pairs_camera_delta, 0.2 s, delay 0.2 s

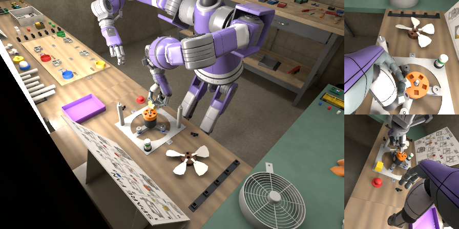R -256 -271 1028, -5 72 70, 47 63 -62, 70, tips 15 4 125, 24 89 125, 6 89 125, -10 40 66. L -75 -37 932, -47 81 36, -85 -52 6, 0, tips 18 -35 106, 19 -54 108, 7 -44 67, -10 -41 60. Base. Camera 727, 4 -72 -70

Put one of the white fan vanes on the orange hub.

R: position x=+0 y=+0 z=+0 grip=+1 thumb thumb_x=+0 thumb_y=+0 thumb_z=+0 index index_x=+0 index_y=+0 index_z=+0 middle middle_x=+0 middle_y=+1 middle_z=+0 ring ring_x=+0 ring_y=+0 ring_z=-1 | L: position x=+0 y=+6 z=+3 rotation rx=+1.0 ry=+0.4 rz=-0.4 thumb thumb_x=+0 thumb_y=-3 thumb_z=-1 index index_x=+0 index_y=+3 index_z=-1 middle middle_x=+0 middle_y=+0 middle_z=+1 ring ring_x=+0 ring_y=+0 ring_z=+0 | base forward=+0 left=+0 turn_left=+0.0
